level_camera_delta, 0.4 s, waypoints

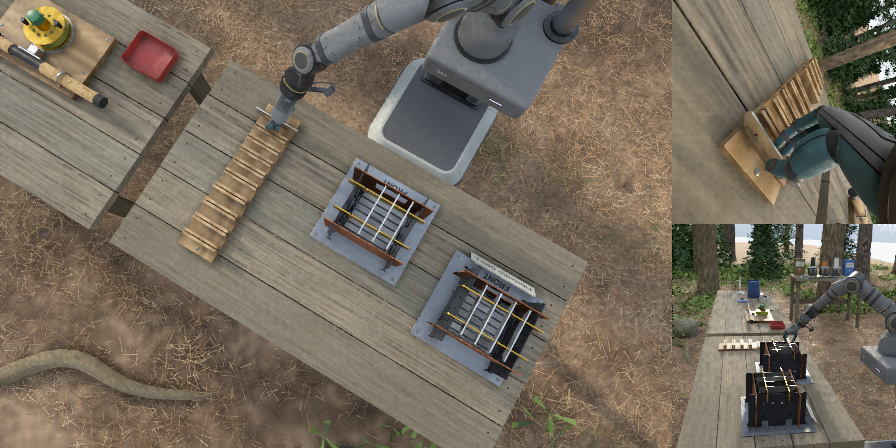R -147 1084 430, -26 95 16, -51 0 -86, 16, tips 13 25 105, 18 53 105, 3 53 105. Base. Camera 1919, 0 99 14, 100 0 0

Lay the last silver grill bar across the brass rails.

R500503498500500500486t500508500i500493500m500491500 B500500500
